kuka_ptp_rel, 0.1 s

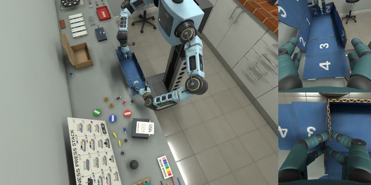R joints 49 37 -76 110 56 -89 -23, 387 -100 907, 1 0 -100, -3 100 0, 0, tips 18 4 126, 19 16 129, -19 6 126, -19 -7 125. L joints 47 73 -91 90 164 -58 -47, 371 225 932, 2 -93 -36, -99 4 -16, 107, tips 19 62 131, 19 -62 131, -19 -62 131, -19 63 131. Torso joints 806. Base. Camera 547 744 1883, -14 -43 -89, -94 34 -2

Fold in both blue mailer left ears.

R: PTP_REL {A1 0.01, A2 0.02, A3 0.02, A4 0.05, A5 0.02, A6 -0.03, A7 0.02}
L: PTP_REL {A1 -2.20, A2 -1.36, A3 2.56, A4 -1.23, A5 -1.24, A6 -0.39, A7 1.37}
L: GRIP(107.7)
